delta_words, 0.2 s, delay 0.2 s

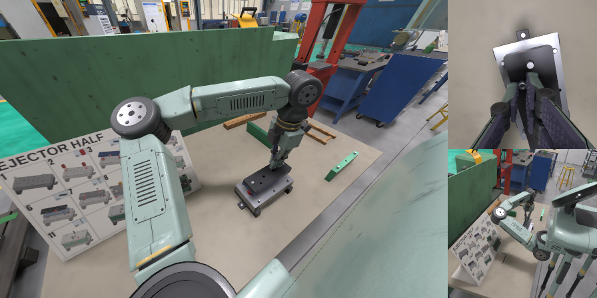R 174 375 346, 0 100 0, 34 0 -94, 8. Base. Camera 505, 0 67 74, 100 0 0

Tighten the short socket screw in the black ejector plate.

R right 1 away 7 cw 54 close 3 B500500500
